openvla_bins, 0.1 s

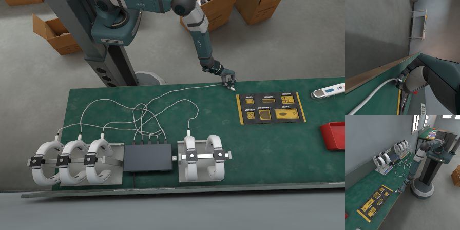R 358 -175 1088, 35 83 43, 89 -44 13, 1, tips 16 35 123, 16 58 125, 7 45 63. Base. Camera 989, -3 -33 -94

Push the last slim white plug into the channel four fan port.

128 128 128 128 128 128 0 128 129 128 128 127 128 128 128 128 128 128 128
